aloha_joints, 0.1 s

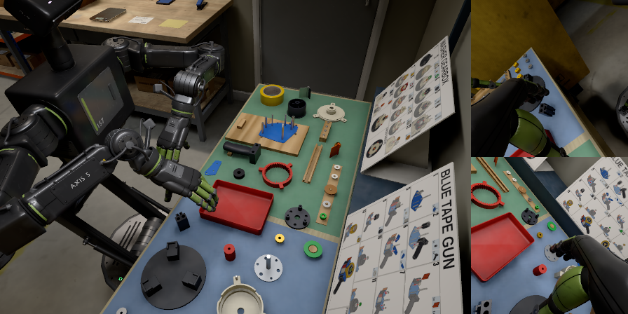R joints 99 66 -88 127 70 -74 55, 444 -224 194, 0 -1 -100, 99 17 -1, 96, tips 15 -12 123, 21 106 124, 4 106 125, -13 107 122, -28 104 102. L joints 82 20 -75 109 98 -69 -19, 333 -72 167, 0 1 -100, 27 96 1, 96, tips 15 12 123, 21 -106 124, 4 -106 125, -13 -107 122, -28 -104 102. Torso joints 434. Base. Camera 711 -644 799, -22 68 -70, 97 25 -7
[1.425, 0.346, -1.308, 1.903, 1.708, -1.206, -0.331, 1.00, 0.015, 0.012, 0.123, 0.021, -0.106, 0.124, 0.004, -0.106, 0.125, -0.013, -0.107, 0.122, -0.028, -0.104, 0.102, 1.731, 1.147, -1.536, 2.215, 1.215, -1.289, 0.954, 1.00, 0.015, -0.012, 0.123, 0.021, 0.106, 0.124, 0.004, 0.106, 0.125, -0.013, 0.107, 0.122, -0.028, 0.104, 0.102, 0.434, 0.000, 0.000, 0.000]

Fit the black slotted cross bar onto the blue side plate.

[1.399, 0.210, -1.349, 1.782, 1.757, -1.226, -0.532, 1.00, 0.015, 0.012, 0.123, 0.021, -0.106, 0.124, 0.004, -0.106, 0.125, -0.013, -0.107, 0.122, -0.028, -0.104, 0.102, 1.728, 1.147, -1.538, 2.216, 1.211, -1.286, 0.956, 1.00, 0.015, -0.012, 0.123, 0.021, 0.106, 0.124, 0.004, 0.106, 0.125, -0.013, 0.107, 0.122, -0.028, 0.104, 0.102, 0.436, 0.000, 0.000, 0.000]
